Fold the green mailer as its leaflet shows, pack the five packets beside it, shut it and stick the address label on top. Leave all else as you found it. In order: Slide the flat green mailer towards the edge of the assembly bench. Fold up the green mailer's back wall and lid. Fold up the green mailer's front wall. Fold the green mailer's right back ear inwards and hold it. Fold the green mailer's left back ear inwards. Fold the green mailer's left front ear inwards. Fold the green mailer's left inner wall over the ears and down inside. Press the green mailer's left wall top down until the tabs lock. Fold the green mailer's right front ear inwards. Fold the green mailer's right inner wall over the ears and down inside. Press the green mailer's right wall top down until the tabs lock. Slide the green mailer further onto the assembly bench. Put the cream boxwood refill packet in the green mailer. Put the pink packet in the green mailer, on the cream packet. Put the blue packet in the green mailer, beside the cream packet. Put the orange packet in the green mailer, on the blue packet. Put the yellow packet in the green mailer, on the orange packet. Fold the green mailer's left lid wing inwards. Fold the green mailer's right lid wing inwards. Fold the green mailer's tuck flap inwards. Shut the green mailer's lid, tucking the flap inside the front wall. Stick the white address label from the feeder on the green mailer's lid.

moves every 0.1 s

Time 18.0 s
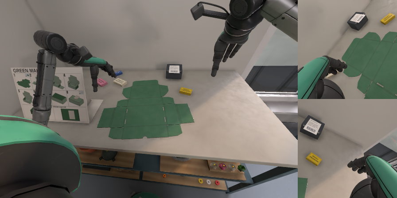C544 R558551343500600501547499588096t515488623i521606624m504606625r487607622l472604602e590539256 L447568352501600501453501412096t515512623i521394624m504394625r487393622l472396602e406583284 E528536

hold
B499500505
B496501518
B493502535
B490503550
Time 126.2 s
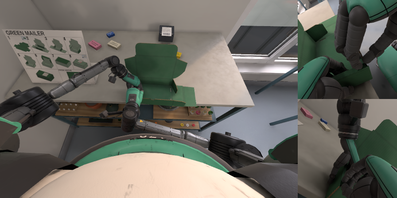C562 R479631322500592540503460592000t517547620i521562626m504556623r487560622l472562609e560598254 L477645335490597478400490502007t515456624i523435625m504433624r488432622l473432609e413576283 E502560

R505523501t500499501i500490498m500501501r501500500l501500500 Lt500496498i499502499m500501499l500499500
R505524500t499493503i500491498m500502501r500495500l500494500 Lr500501499l499500500
Rt499491503i500494498m500502501r500498500l500497500 Lt501495498l500501500
Rt499495502i500493498m500501500r500501500l500501500 Lt501494498l500503500
Rt499496501 L499501502i500503499
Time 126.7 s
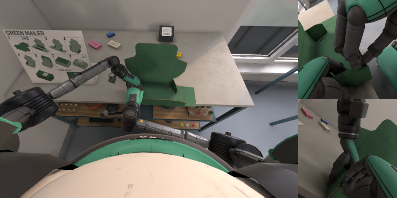C562 R479631322500592540503460592000t516546620i521561625m504558624r488556622l472558609e560598254 L477645335490597478400490502007t515455624i523435624m504433623r488432621l473432609e413576283 E502560

Rt500497502i500492499m500499500r500503500 Lt501494498r500502500
Rt500498501i500491498 Lt501493498
Rt500499501 Li500504500m500502500
R504523500i499490498m500499500 Lt501492498l500503500
R504520499496501497500t499496501i499493498m500501500r500501500l500501500 Lt501492497m500502499
R503516497499501497500t499490503i500497499m500503500r500502500l500502500 Lm500502499l501503499
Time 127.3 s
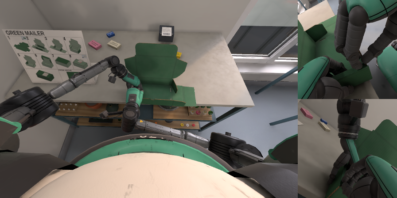C562 R479631321501591541504459591000t516547620i521562626m504557624r488560622l472562609e560598254 L477645335490597478400490502006t515455624i523435625m504433624r488432621l473433609e413576283 E502560

R503512497501500497500t499486504i500499500m500505501r500503500l500502500 Lt501491497
R503508497502500498500t498484505i500499500l500502500 Lt501494497i500502499m500500499r500499499l501500499
R503505498502500499500t498480506i500498500 L500503500499499501500i500501499m500499500r500498499l500499500
R503503499501500499500t497477506 L500504499499499502500t501495496m500498499r500498500l500499500
R502503500t496475506 L500504498i499501499m500498500r500498500l499499500
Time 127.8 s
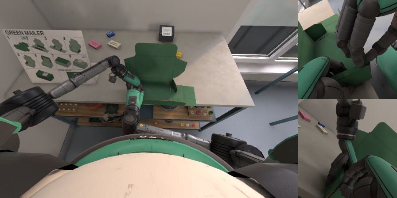C562 R480630320502589546503454589005t518541621i521561626m504562625r488562622l472564610e561598253 L477645335489597477401489501007t515455623i523434625m504432623r488431620l474432609e414576283 E502560

Rt495476505 Li499501499r500498501l499499500
Rt495476505 Lm500500501
Rt495476504 Lt501495498i500500499m500502500r500497502
Rt494475504 Lm500503500
Rt494474503 Lt501496499m500504500
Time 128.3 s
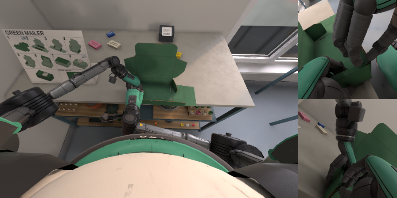C562 R479629320501589546503454589009t517538623i521561626m504562625r488562622l472564610e561598253 L477645335489597478401489501007t515455622i523434623m504432623r488431620l473431609e413576282 E502560

R502508499t493473503 Lt500505501i498495502m500496502r500499502
R502502498501500499500t493472503 Lt500502501i498497502m500497502r500502502
R502497496502500499500t493472503 Lt500498499i498500501m500498501r500500501
R499493494504500499500t500502500 Lt500503499l499501501
R498497491t503517499 Lt500497499m500499500
